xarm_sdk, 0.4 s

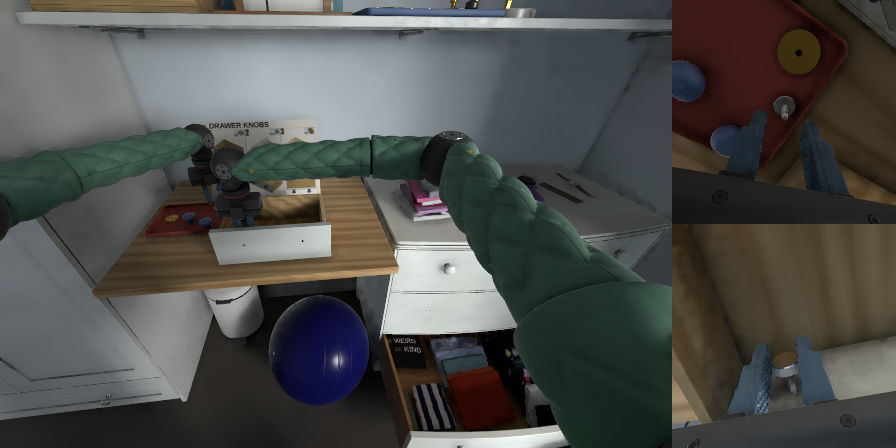R 804 63 68, 0 0 -100, -15 -99 0, 22. L 1020 162 72, 0 0 -100, 19 -98 0, 30. Base. Camera 152 -22 533, 78 -22 -58, -27 -96 0
right.set_servo_cartesian([803.9, 63.1, 68.3, -179.7, -0.1, -8.8])
right.set_gripper_position(173)
left.set_servo_cartesian([1019.9, 162.4, 71.6, 179.9, 0.2, 11.1])
left.set_gripper_position(234)
base.move(0.0, 0.0, 0.0)

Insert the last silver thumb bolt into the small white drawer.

right.set_servo_cartesian([799.7, 63.2, 68.7, -179.7, -0.1, -8.8])
right.set_gripper_position(0)
left.set_servo_cartesian([1020.0, 161.6, 36.7, 179.9, 0.0, 11.1])
base.move(0.0, 0.1, 0.0)
